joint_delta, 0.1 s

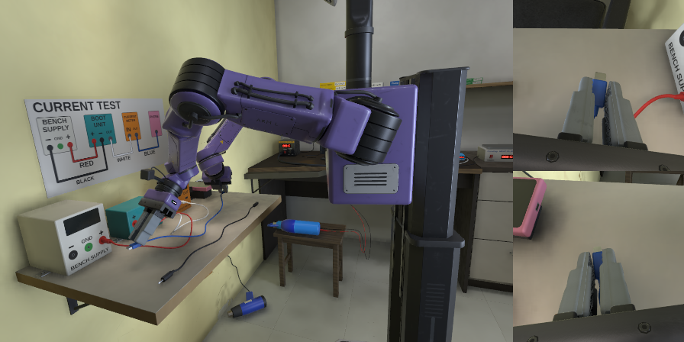R joints 115 12 44 94 56 113 117, 506 -208 65, 8 -72 -69, -99 -11 0, 11. L joints 112 16 46 90 44 106 103, 579 218 68, 31 67 -67, 91 -41 0, 15. Torso joints 688. Base. Camera 145 784 360, 22 -95 -22, -98 -21 -7

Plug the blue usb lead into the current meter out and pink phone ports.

R579573478657424414467489 L537472538572471436459485 B500500500
